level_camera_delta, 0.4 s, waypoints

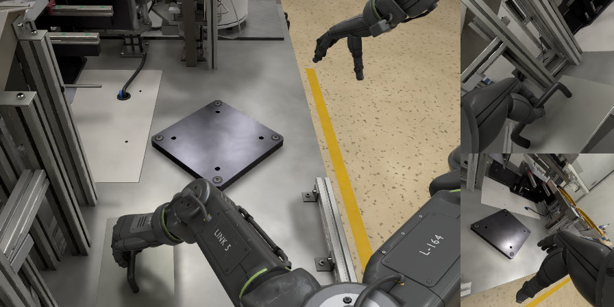R 220 409 709, 0 100 0, -71 0 70, 81, tips 13 -10 103, 18 89 104, 3 90 105, -11 90 102, -24 88 86. L -164 599 405, -25 97 3, 96 25 -12, 0, tips 13 -35 104, 15 -45 106, 3 -39 103, -11 -38 103, -23 -41 91. Camera 683, 1 67 74, 100 -1 0

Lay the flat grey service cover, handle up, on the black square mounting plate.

R501500500500500500500 L513493536500502500500t502481491i501516494m500500500r500499500l502500500
